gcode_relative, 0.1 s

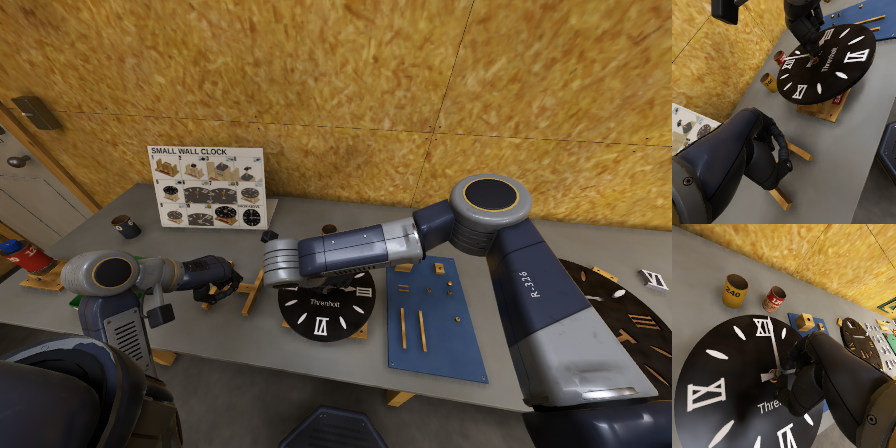R 400 74 128, -3 3 -100, 80 -60 -4, 2, tips 18 34 106, 18 57 108, 6 45 63, -10 43 56, -22 42 51. L 331 303 144, 0 0 -100, -82 57 0, 0, tips 17 -40 105, 19 -51 108, 7 -44 68, -10 -41 60, -22 -40 55. Base. Camera 113 14 633, 70 10 -70, 15 -99 0

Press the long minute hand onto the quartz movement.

T1 G91 G1 X0.1 Y-0.7 Z-1.4 A-0.7 B-0.4 C0.2 S0.0
T2 G91 G1 X0.0 Y0.0 Z0.0 A0.0 B0.0 C0.0 S0.5
